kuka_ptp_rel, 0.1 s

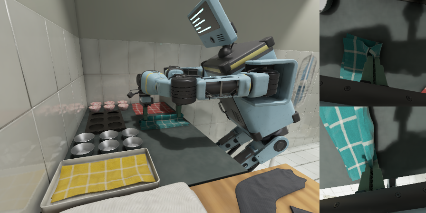R joints 119 14 -91 115 86 -85 86, 377 21 37, -1 7 -100, 25 -96 -8, 3. L joints 118 13 -88 75 -97 99 -103, 570 68 36, -4 15 -99, 25 -96 -16, 2. Torso joints 320. Base. Camera 516 861 357, -3 -95 -30, -100 2 3

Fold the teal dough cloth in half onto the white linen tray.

R: PTP_REL {A1 -0.28, A2 0.29, A3 -0.27, A4 0.17, A5 -0.38, A6 0.19, A7 -0.09}
R: GRIP(5.4)
L: PTP_REL {A1 -0.19, A2 -0.50, A3 -0.24, A4 -0.63, A5 -0.24, A6 -0.14, A7 -0.06}
L: GRIP(0.7)
